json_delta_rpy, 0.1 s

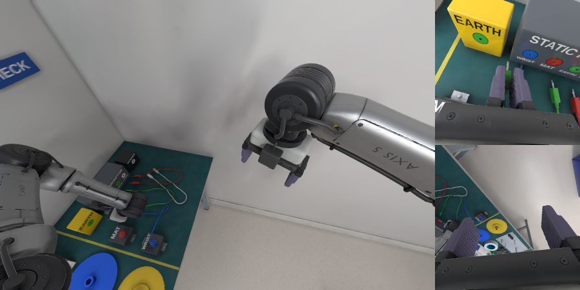R 444 62 453, 0 0 -100, 0 -100 0, 94. L 135 539 62, -43 72 -54, 86 52 1, 11. Base. Camera 223 45 749, 53 37 -76, 58 -82 0

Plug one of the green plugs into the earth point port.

{"left": {"position": {"x": -15.4, "y": -2.3, "z": 0.2}, "rotation": {"roll": 0.3, "pitch": -0.2, "yaw": -2.4}, "grip": 0.00}}
